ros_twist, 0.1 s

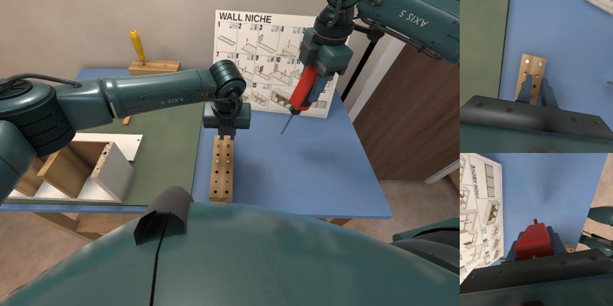R 463 -300 1014, 0 1 -100, -100 0 0, 42. L 477 -99 886, 20 -4 -98, -26 -97 -1, 18. Base. Head -13 54. Camera 101 -18 1330, 57 -14 -81, -23 -97 0

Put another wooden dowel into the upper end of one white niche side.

right_twist: {linear: {x: 0.000, y: 0.000, z: 0.000}, angular: {x: 0.00, y: 0.00, z: 0.00}}
right_gripper: {position: 0.032}
left_twist: {linear: {x: -0.003, y: -0.001, z: -0.013}, angular: {x: 0.00, y: 0.00, z: 0.00}}
left_gripper: {position: 0.018}
cmd_vel: {linear: {x: 0.000, y: 0.000}, angular: {z: 0.00}}
head: {pan: 0.00, tilt: 0.00}
